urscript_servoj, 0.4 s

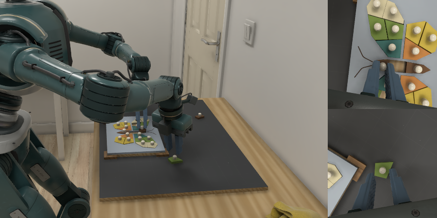R joints 82 48 -97 106 -101 66 14, 468 -168 62, 14 16 -98, 72 -69 -1, 24. L joints 67 34 -85 112 -107 68 -19, 389 24 52, 2 -37 -93, -100 8 -5, 11. Torso joints 384. Base. Camera 281 -1110 571, 15 92 -37, 99 -14 4
servoj([1.4338, 0.8317, -1.7005, 1.8433, -1.7673, 1.1586, 0.2404]) # right
rq_move(198) # right
servoj([1.1655, 0.6002, -1.4817, 1.9490, -1.8631, 1.1897, -0.3367]) # left
rq_move(230) # left
set_torso([0.384])
set_base([0.000, 0.000, 0.0000])

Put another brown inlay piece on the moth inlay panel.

servoj([1.4004, 0.8107, -1.7123, 1.8146, -1.7970, 1.1288, 0.2430]) # right
servoj([1.1652, 0.5929, -1.4913, 1.9414, -1.8720, 1.1988, -0.3338]) # left
rq_move(255) # left
set_base([0.000, 0.000, 0.0002])
